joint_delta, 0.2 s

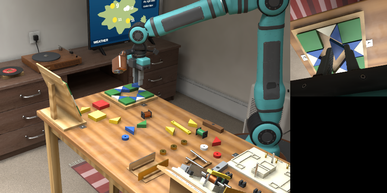R joints 40 2 111 1 67 -46, 520 -377 76, 1 1 -100, -11 99 1, 25. Base. Camera 1343 897 702, -51 -75 -42, -83 55 3

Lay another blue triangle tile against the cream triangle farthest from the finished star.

R530520498492483463491 B500500500
